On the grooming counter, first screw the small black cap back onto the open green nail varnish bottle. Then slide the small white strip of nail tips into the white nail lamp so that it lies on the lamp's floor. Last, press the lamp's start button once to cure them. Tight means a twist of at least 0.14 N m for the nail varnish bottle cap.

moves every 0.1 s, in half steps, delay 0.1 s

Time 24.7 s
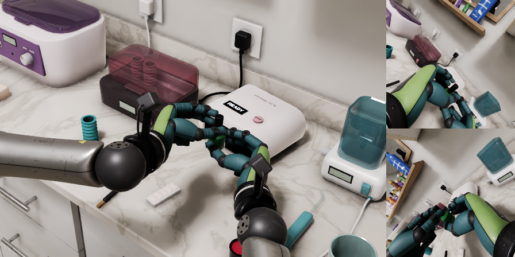C536 R515642434433507574574500567022t515527624i524565626m506564625r490543556l478542551e528642298 L514632434591526532534498406028t515475624i523431626m506431625r490460562l479461557e397630413

Lr500500502
L502500501r500500502e501508492
L501502503e502512490
Le500508494
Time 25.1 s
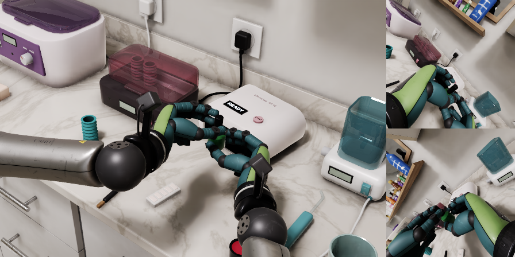C536 R515642434433507574574500567022t515527624i524565626m506564625r490543556l478542551e528642298 L514632434591526532534498406027t515474624i524432626m506432625r490460565l479461559e397631412

hold
hold
Lt500497500i500505500m500504500
Rt504525492 Lt500496500i500506500m500505500
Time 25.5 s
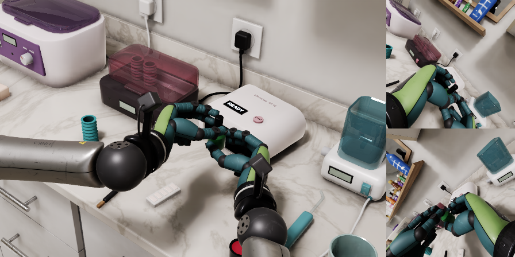C536 R515642434433507574574500567022t515527624i524565626m506564625r490543556l478542551e528642298 L514632435591526532534498406027t515474624i524432626m506432625r490460566l479461559e397631412

Li500506499m500505500
Lt500497500i500506499m500505500
Lt500497500i500505500m500505500
Ri498486495 Lt500497500m500505500
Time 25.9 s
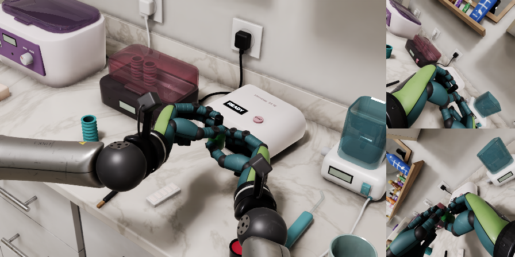C536 R515642434433507574574500567022t515527624i524565626m506564625r490543556l478542551e528642298 L514632435591526532534498406017t515470624i524439625m506438625r490460566l479461559e397631412

Rt504524492 Lt500496500m500505500
Rm500491497 Lt501493498i499503498m500503498
Rt504525491i498485495 Lt502482494i498509497m500508496r500500498l500499498
Rt504526491m500490496 Lt503472488i497514494m499513492r500500497l501500497
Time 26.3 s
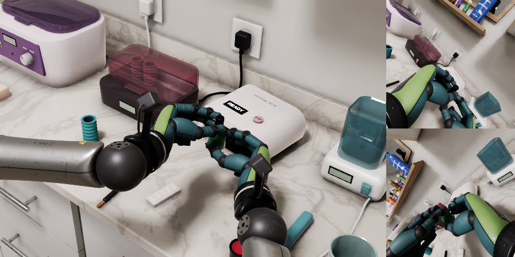C536 R515642434433507574574500567023t515527624i524565625m506564625r490543556l478542551e528642298 L514632435591526532534498406011t515468624i523442625m506441625r490460566l479461559e397631412

Lt503472488i498515494m499514493l501499497
Lt503472488i498516494m499515493r500500497l501499497
Lr500500497
Lr500500497l500500498
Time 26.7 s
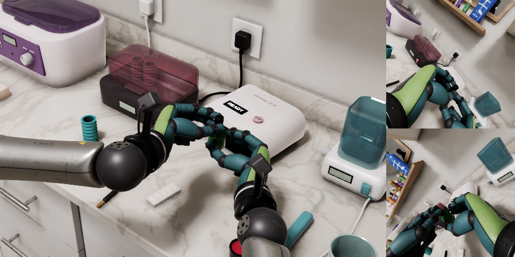C536 R515642434433507574574500567022t515527624i524565625m507564625r490543556l478542551e528642298 L514632435591526532534498406009t515467624i525443625m506442625r490460562l479460555e397631412

Lm499514493r500500497l500500498
L499500502500506500500
L500500504497524501500i496514494r500499498l500499498e461498501
L499500508497542501500e439498499
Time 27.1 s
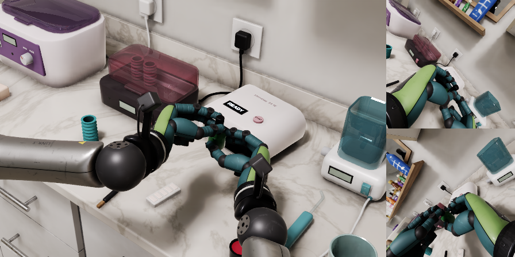C536 R515642434433507574574500567022t515527624i524565625m507564625r490543556l478542551e528642298 L514632435592526528530498405009t515467624i525444625m507443625r491460559l479460553e393631412

L498500510498548499500e434482510
L498500510499550497500t503471487r499499499l500499499e441458527
L501500509498550499500e450444537
L499500508498544499500e466444534
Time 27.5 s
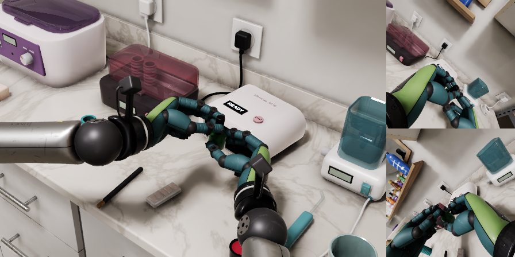C536 R515642434433507574574500567022t515527624i524565625m507563625r490543556l478542551e527642298 L514632435596526494494497400009t516468624i524444625m507444624r490459557l478459552e381624417

L499500504498524499500t503469486m499511494r500499499
hold
L501500498500502500500
hold
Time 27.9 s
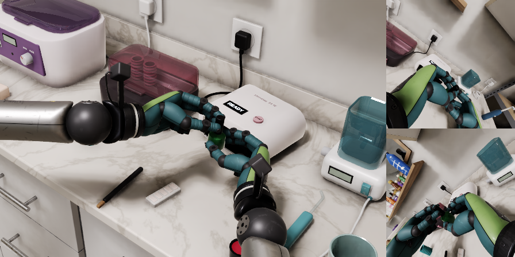C536 R515642434433507574574500567022t516527624i524564625m507563625r490543556l478542551e527642298 L514632436594525479480496402009t516468624i524444625m507444624r490458556l478458551e379619419

L500500500
L502500501500508500500
L503500503500530500500
L504500508498540499500
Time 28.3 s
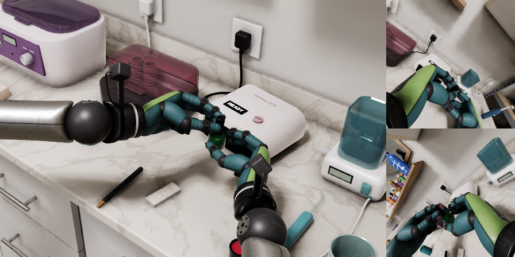C536 R515642434433507574574500567022t515527624i524564625m507563625r490543556l478542551e527642298 L514632435593525474474496403009t516468624i524444625m507444624r490458556l478458551e378616421

L500500506498526499500m498510496r500499499
hold
Rt503527490m499492497
hold
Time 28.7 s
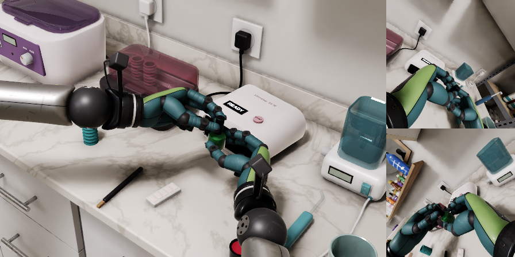C536 R515642434433507574575500567022t516526624i524564625m507563624r490543556l478542551e527643298 L514632436588525460460495409009t516468624i524444625m506445623r490457556l478458551e378611424

L500500500500504500500
L502500501500512500500
L501500503499518502500t502469486m500508497
Rt503528490
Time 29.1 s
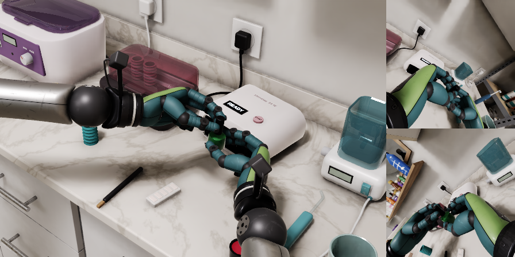C536 R515642434434507574575500567022t515526624i524564625m506563624r490543556l478542551e527643298 L514632436586525455455495411009t516468624i524444625m506445623r490457556l478458551e379606426

L499498502500504500500
L500500500t502471487m499510495
hold
Lt501481493i498509496m499507497
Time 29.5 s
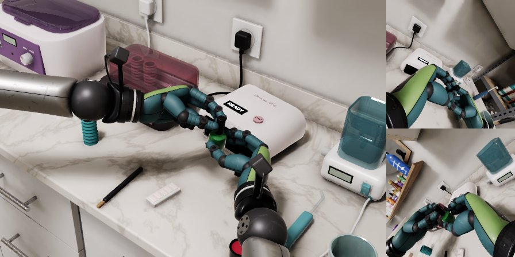C536 R515642434433507574574500567022t515527624i524564625m506564625r490543556l478542551e527642298 L514632436584525452452495413007t515466624i524444625m507444624r490457556l478458551e379605427

Lt500495499i500502500m500502500
Lt500501500i500499500m500499500
Lt500501500i500499500m500498500
Lt500501500i500498500m500498500
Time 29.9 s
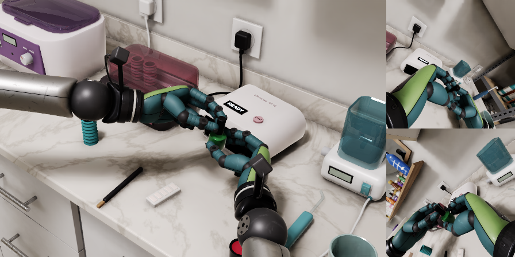C536 R515642434433507574574500567022t515527624i524564625m506564625r490543556l478542551e528642298 L514632436584525452452495413010t515468624i524443626m506444625r490457556l478458551e379605427

Lt500501500i500497500m500497500
Lt500506500i500491500m501491500r500501502l500501501
Lt500511500i500489500m500488500r500503503l500501503
Lt500509500r500502506l500501503
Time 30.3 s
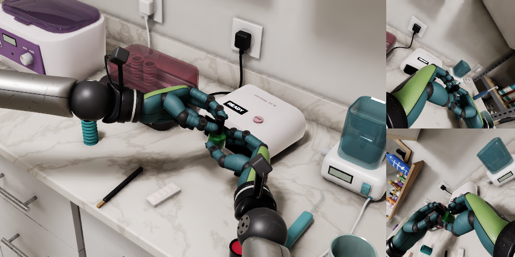C536 R515642434433507574574500567022t515527624i524565625m506564625r490543556l478542551e528642298 L514632436584525452452495413021t515472624i524437625m507437625r490458557l478459552e379605427

Lt500503500r500501504l501502505
Lt500499500l500500503
Lr500500502l500500503
Lr500500502l500500502
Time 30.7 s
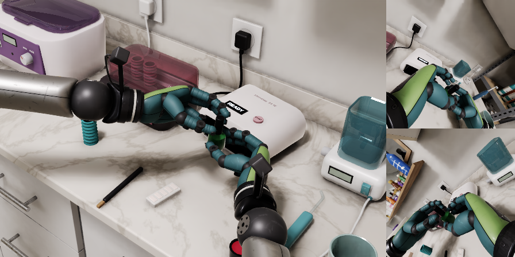C536 R515642434433507574574500567022t515527624i524565625m506564625r490543556l478542551e528642298 L514632436584525452452495413033t515478624i524430625m506430625r490459562l478460556e379605427

Lr500500502
Lr500500502l500500501
Lr500500502l501500501
L501500498500492500500r500500502
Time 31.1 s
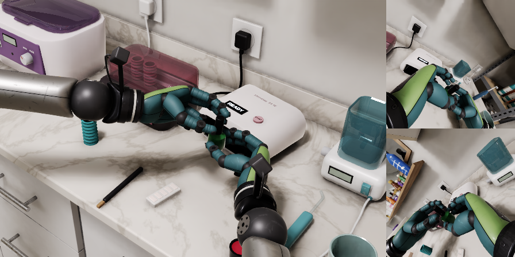C536 R515642434433507574574500567022t515527624i524565625m506564625r490543556l478542551e528642298 L514632436584525452452495413032t515477624i524430625m506430625r490460564l478460558e379605427

L501500492504464501500e493564467
L501500485508440503500l500501501e505608440
L499498485508424501500e537640411
L499500487508414501500
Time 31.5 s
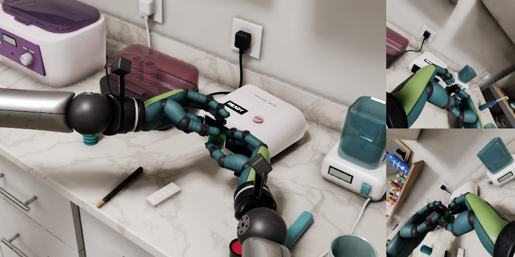C536 R515642434433507574574500567022t515527624i524565625m506564625r490543556l478542551e528642298 L515632435594528481481498402032t515477624i524430625m506430625r490460566l479461559e382625415

L500500487508410501500
L504498484508412501500e630582408
L502498488506440500500
L503496492503474499500
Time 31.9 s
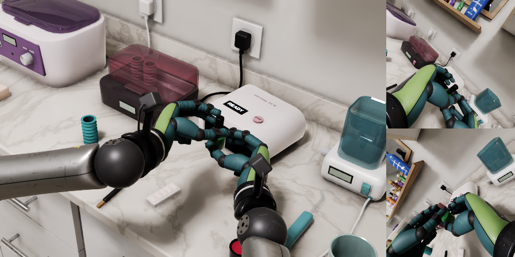C536 R515642434433507574574500567022t515527624i524565625m506564625r490543556l478542551e528642298 L515632434587528541541504409032t515477624i524430625m506430625r490460566l479461560e403643397

hold
L502500501
hold
hold
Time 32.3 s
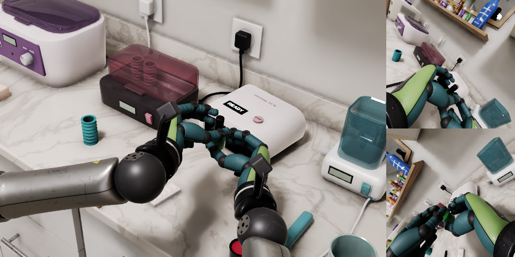C536 R515642434433507574574500567022t515527624i524565625m506564625r490543556l478542551e528642298 L515632434584528546547504412032t515477624i524430625m506430625r490460566l479461560e405644396

Lt500496500i500505500m500503500
Lm500504500
Lt500496500i500505500
Lt500496500i500506500m500504500
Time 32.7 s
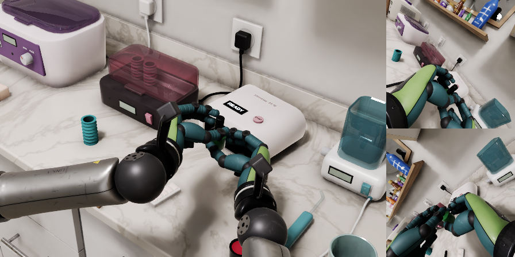C536 R515642434433507574574500567022t515527624i524565625m506564625r490543556l478542551e528642298 L515632434584528546547504412025t515474624i524434625m506433625r490460566l479461560e405644396

Li500505500m500504500
Lt500497501i500506500m500504501
Lt500496501i500506500m500504501
Lt500496500i500506500m500505500
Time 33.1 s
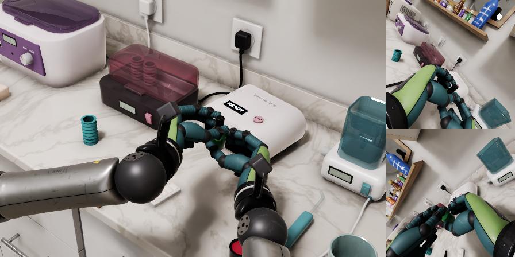C536 R515642434433507574574500567022t515527624i524565625m506564625r490543556l478542551e528642298 L515632434584528546547504412017t515471624i524440626m506437625r490460566l479461560e405644396

Lt500496500i500503500m500506500
Lt500498499i499501499m500506499
Lt500494498i499505498m500501499
Lt501482494i498510496m499506496r500500498l500499498
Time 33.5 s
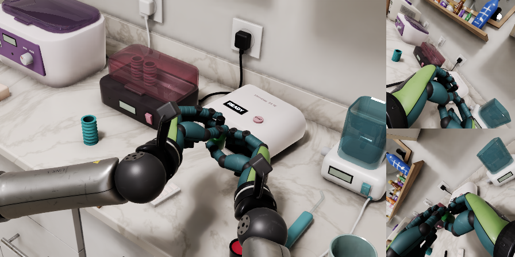C536 R515642434433507574574500567022t514527624i524565625m506564625r490543556l478542551e528642298 L515632434584528546547504412012t515470625i524443626m507442626r490460566l479461560e405644396

Rt505527490i498486496m499492498 Lt503471489i497515495m499511494r500500497l501500497
Lt504467486i496517493m499514493l501500497
Lr500500497l501499497
Lr500500497l501500497
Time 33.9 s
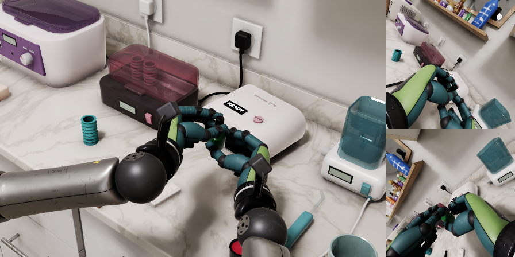C536 R515642434433507574574500567022t514527624i524565626m505564626r490543556l478542551e528642298 L515632434584528546547504412009t515467624i525445626m506442625r490460563l479461557e405644396

Rt505524492i498487496 Ll500500498
Rm500492497 Lr500500497l500500498
Rt505523492
Ri499487496 Lt502480493i497510496m499508496r500500499
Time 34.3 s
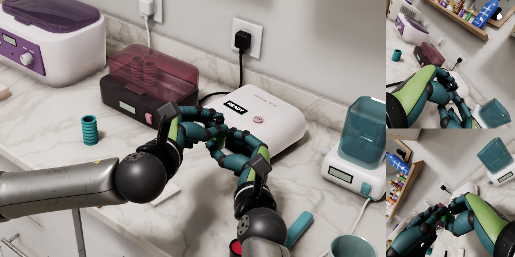C536 R515642434433507574574500567022t514527624i524565626m505564626r490543556l478542551e528642298 L515632434584528546547504412008t515467624i525445626m506442625r491460560l479461554e405644396

Lt500497499i499502499m500502499r500500501l500500501
Lt500501500i500499500m500499500
Lt500501500i500499500m500499500r500500501
Lt500501500i500498500m500498500
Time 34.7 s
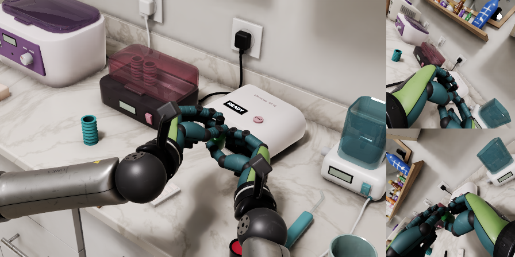C536 R515642434433507574574500567022t515527624i525565626m506564626r490543556l478542551e528642298 L515632434584528546547504412012t515469625i525443626m506441625r491460560l479460554e405644396

Lt500502500i500498500m500498500
Lt500504500i500491500m500495500r500500502l500500501
Lt500502499i499493499l500500502
Lt500500499i499496499m500498500
